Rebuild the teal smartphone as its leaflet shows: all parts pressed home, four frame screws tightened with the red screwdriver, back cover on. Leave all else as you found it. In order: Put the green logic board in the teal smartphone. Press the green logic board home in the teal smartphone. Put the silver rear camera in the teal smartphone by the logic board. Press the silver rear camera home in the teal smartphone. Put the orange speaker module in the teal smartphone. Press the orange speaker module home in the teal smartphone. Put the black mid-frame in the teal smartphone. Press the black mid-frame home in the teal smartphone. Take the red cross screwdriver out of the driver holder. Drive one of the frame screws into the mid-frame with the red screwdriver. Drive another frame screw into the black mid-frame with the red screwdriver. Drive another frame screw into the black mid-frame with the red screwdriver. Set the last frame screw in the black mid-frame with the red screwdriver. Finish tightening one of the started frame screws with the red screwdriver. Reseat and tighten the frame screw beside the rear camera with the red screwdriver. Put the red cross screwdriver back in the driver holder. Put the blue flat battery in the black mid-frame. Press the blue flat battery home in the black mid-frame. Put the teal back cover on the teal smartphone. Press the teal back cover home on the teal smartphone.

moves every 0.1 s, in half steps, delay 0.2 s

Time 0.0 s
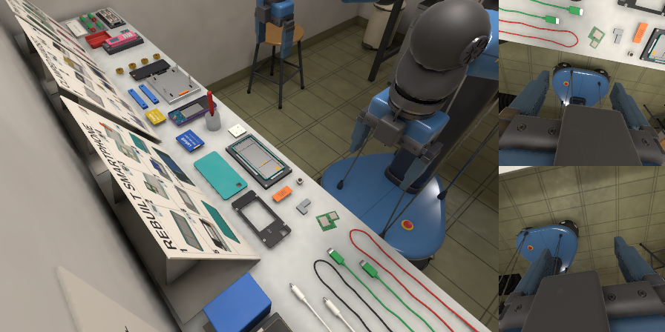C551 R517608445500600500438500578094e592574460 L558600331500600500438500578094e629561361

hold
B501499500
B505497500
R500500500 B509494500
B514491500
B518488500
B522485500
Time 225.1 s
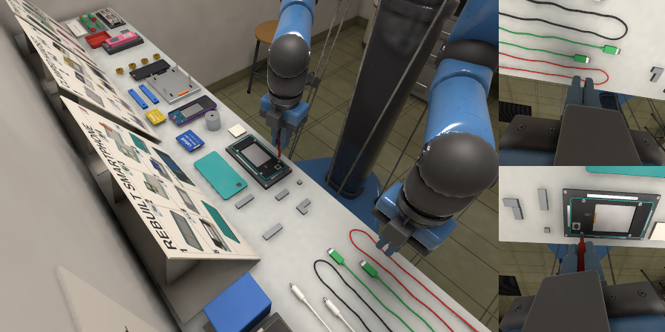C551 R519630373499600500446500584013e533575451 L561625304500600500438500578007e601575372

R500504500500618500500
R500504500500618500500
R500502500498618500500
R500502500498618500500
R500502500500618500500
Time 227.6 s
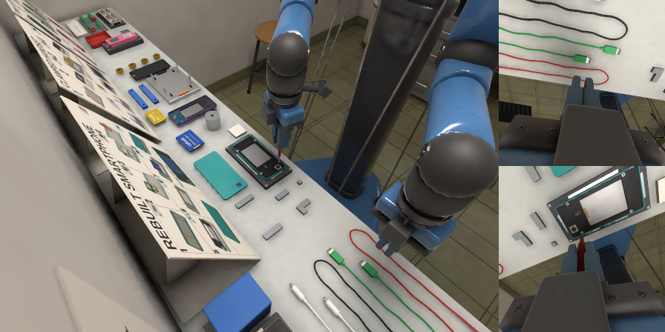C551 R519629372500600500432500574013e533575451 L561625304500600500438500578007e601575372

R502500500500384500500
R500500500500382500500
R500500500500382500500
R500500500500382502500
R500500500500382502500
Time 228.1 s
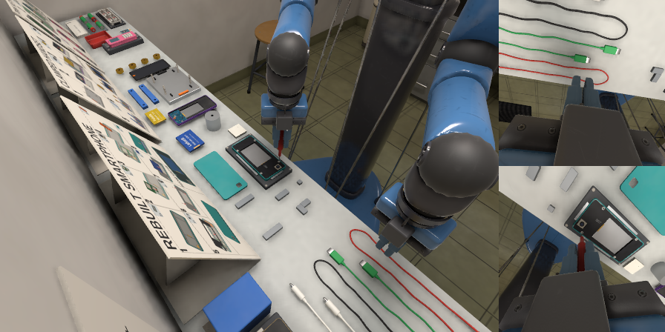C551 R519629373501600500402501482013e533575451 L561625304500600500438500578007e601575372

R502498500500382500500
R502498500500384500500
R500500500500382500500
R500500502500382500500
R500500500500392500500
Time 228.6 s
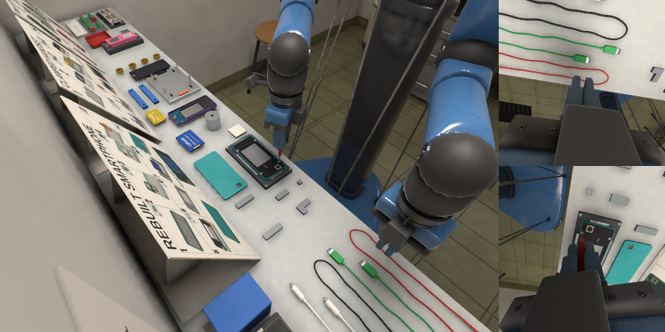C551 R519629373500600500474500403013e533575451 L561625304500600500438500578007e601575372

R500504500500434500500
R500508500500484500500
R500504500500546500500
R500504500500594500500
R500504500500614500500
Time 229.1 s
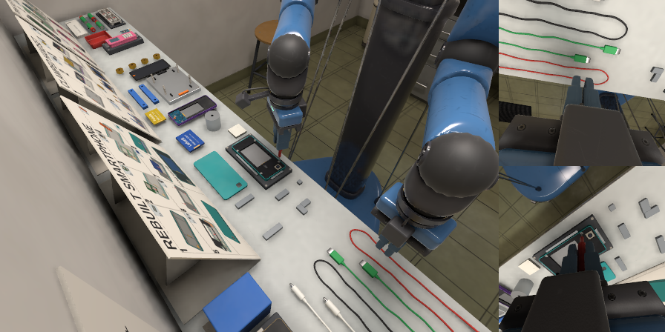C551 R519630372500600500501500400013e533575451 L561625304500600500438500578007e601575372

R500504500500620500500
R500504500500620500500
R500504500500620500500
R500502500500620500500
R500502500498620500500
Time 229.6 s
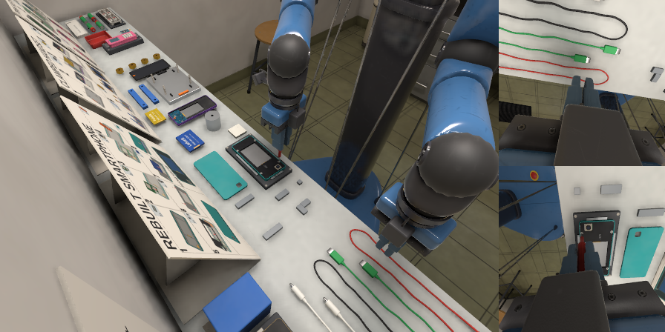C551 R519630372500600500416500445013e533575451 L561625304500600500438500578007e601575372

R500504500498620500500
R500504500500620500500
R500502500500620500500
R500502500498618500500
R500504500498620498500
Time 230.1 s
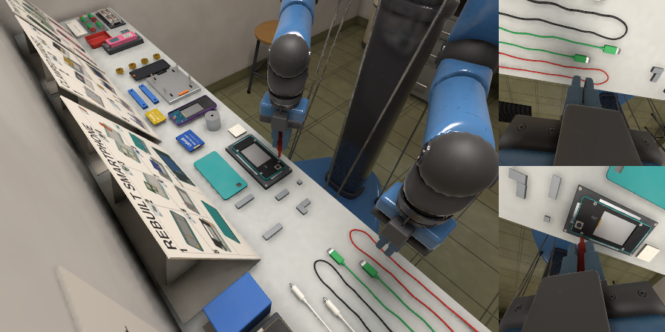C551 R519630372499600500421499561013e533575451 L561625304500600500438500578007e601575372

R500502500500620498500
R500502500500618500500
R500504500500618500500
R500502500498620500500
R500502500498620500500
